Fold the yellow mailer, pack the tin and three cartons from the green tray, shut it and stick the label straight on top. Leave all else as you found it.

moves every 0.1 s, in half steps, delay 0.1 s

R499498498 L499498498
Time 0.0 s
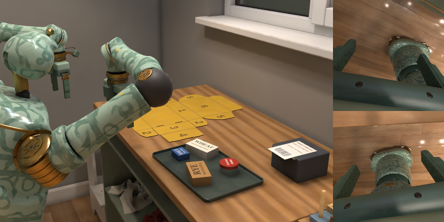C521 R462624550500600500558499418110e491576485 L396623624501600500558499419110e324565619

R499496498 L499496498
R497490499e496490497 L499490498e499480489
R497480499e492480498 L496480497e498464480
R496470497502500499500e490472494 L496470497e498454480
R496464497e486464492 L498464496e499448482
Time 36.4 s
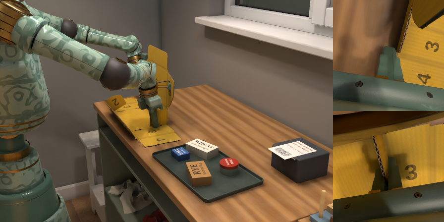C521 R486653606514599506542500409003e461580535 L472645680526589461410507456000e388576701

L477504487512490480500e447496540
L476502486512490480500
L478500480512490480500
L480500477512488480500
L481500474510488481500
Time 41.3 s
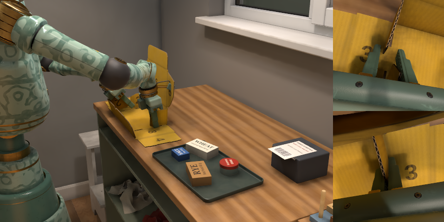C521 R486653606514599506542500409003e461580535 L460650657558578525540499409028e369605685

R500498500 L509514509
R500498500499500503500
hold
hold
hold
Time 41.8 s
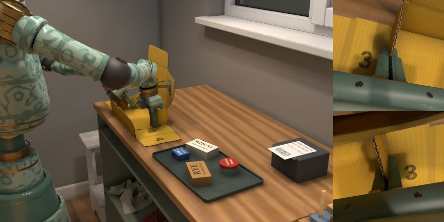C521 R485653606513599505542499409003e462580535 L461650658558578526540500408003e370605685

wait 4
R501502502
hold
hold
R497496506504502491521
R487488514508504482538
R477482533513502474500
R474478553513502470500
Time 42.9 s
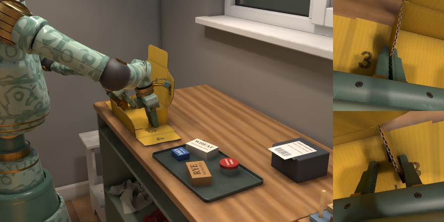C521 R483650610525596511541500409041e461581534 L461650658558578525540500408003e369605685

R485484556511500474500
R500494550508500482500
R518500541506500490500
R526500536503500494500
R529498528 L499514503
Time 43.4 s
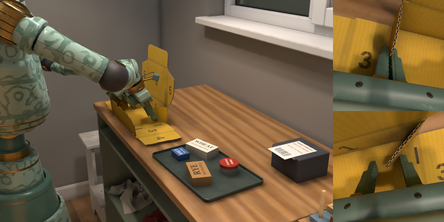C521 R484648622540590517540500408041e459584542 L461650658558578525540500408003e369605685

R527500517
R518500508
R504494503e504492500
R478470494e509484484
R458444477499500503474
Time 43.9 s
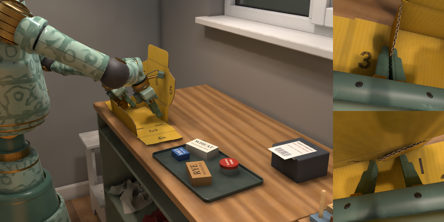C521 R485645624540590517540500408041e460582544 L461650658558578526541500409003e369605685

R462434448495500512500
R472438420489498522467
R472450403486498528500
R466462400487500530500
R453482398487500530500
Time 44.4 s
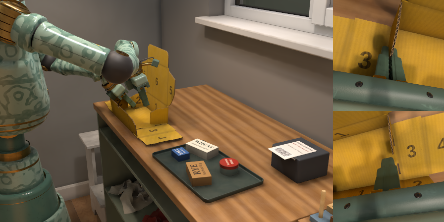C521 R476630603523597510541500409000e464572525 L461650658558578526540500409003e369605685

R445500400488500527500
R442526415490500519500
R446548434494500510500
R468572463
R497582490
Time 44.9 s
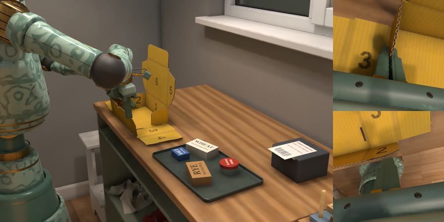C521 R463639583509600504541500409000e459574509 L461650658558578526540500409003e370605685

R534554516
R560516535
R553500560
R529498578500502500500
R496500580
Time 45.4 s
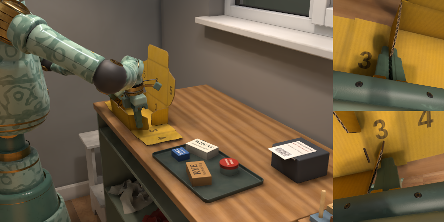C521 R473646595508600503540500409000e461578522 L461650658558578526541500409003e369605685

R470500571500500500500
R455500554
R450500538
R459500520
R471500509
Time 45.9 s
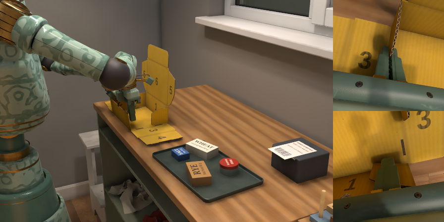C521 R462646608509600503540500409000e461580534 L461650658558578525540500408003e369605685

R486500503
R496496502
R511470503502500499500
R526442502503500496500
R527428487505500488500
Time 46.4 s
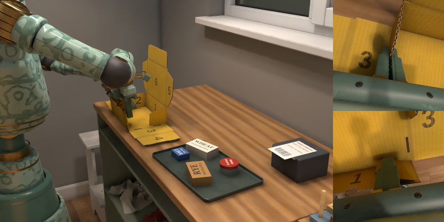C521 R464639608510599505540500408000e463577534 L461650658558577525539500408003e369605686

R518428465509500479500
R519456430511500471500
R526486402515500465500
R528500389516500462500
R526498397515500465500
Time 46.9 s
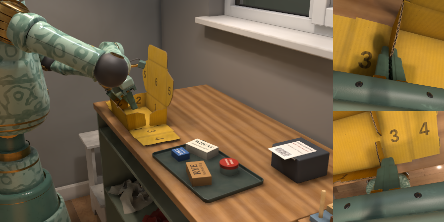C521 R470629588537591517540500409000e459572508 L461650658558577525539500408003e369605685

R514498438509500479500
R506500481
hold
L498514505501498497500
R500506496500500496500
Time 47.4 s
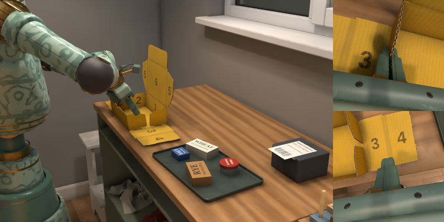C521 R472629580546587521541500409000e455571498 L461650658558577525540500408003e369605685

R498530467507502480500
R494554439516504462500
R490560432520502453500e440522440 L501508502
R491556441522502449500e447526458 L503502501500500500500
R497550461522500449500e456538483 L503494501495500498500
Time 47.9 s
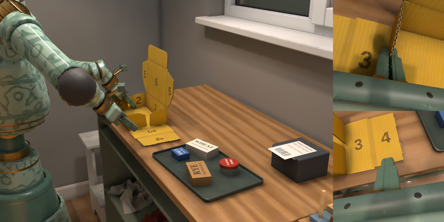C521 R470642566572563530538500408000e443576486 L461650658558578525539500408003e370605686

R501544477521500450500e463550504 L501488502491500496500
R512536493518500454500e475554521 L500482500488500495500
R525530504516500462500e487550530 L498482501488500495500
R546516518509500479500e506528531 L499490503
R563504527503500494500
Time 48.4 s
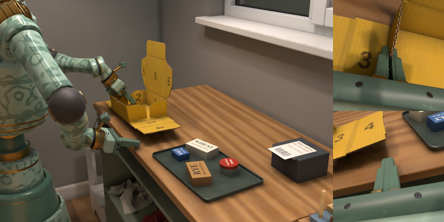C521 R476651565588528537539500408000e438588491 L461647658560577519539491409003e368604688

R545496521504500500500 L500506500504500500500
R516490509506500503500 L497516499507500501500
R497472515516498512500 L496522497510498501500e508504489
R489454529524498523500 L497522499511498503500
R483444548528498530500 L498514501
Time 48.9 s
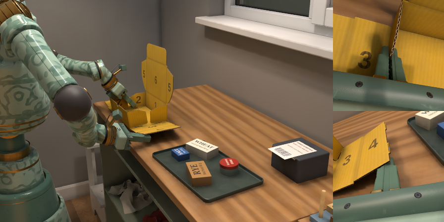C521 R481645571586531541538515409000e441585490 L461650658558577524540498408003e369604686

R479440566531494536516e519474497 L498514501504500498500
R485444569531490540500e526464497
R496452559527486545534
R511462553519480547500
R521470550513478545500
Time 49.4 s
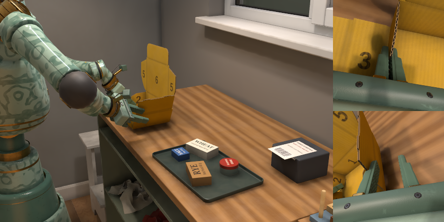C521 R478631587565549558534550420035e447574489 L461650659558577525542498409004e369604686

R518480533509484529500 L498514496
R509490513504494511500
hold
hold
R508506532499492514511
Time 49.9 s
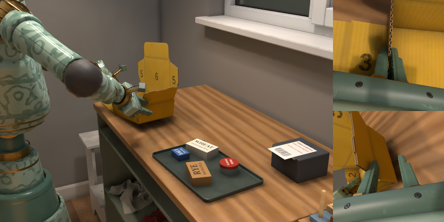C521 R480629591554554564532557425035e449570489 L461650659559577526542499409005e369605686

R513510561496484523513
R514510572487486518500e553482569
R506516570478490510505e556484581
R495532562473494501500e545500587
R489548551468496495500
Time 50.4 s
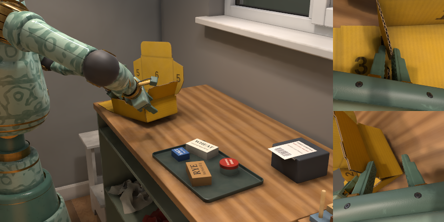C521 R484632604545567559534549420047e460567504 L461650659558577527542500409014e369605686

R488552536455494493500
R497544515441496489494
R500552500436496496500
R501568493437496505496e517492602
R506504503503500501500e498502496 L504504503498500501500
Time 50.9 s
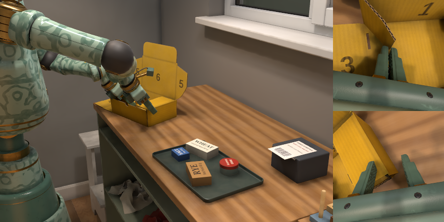C521 R483636609549582531539512409047e467564526 L461650658559577525540499408004e370604686

R506506503510500501500
L505502502499500498500
hold
hold
hold
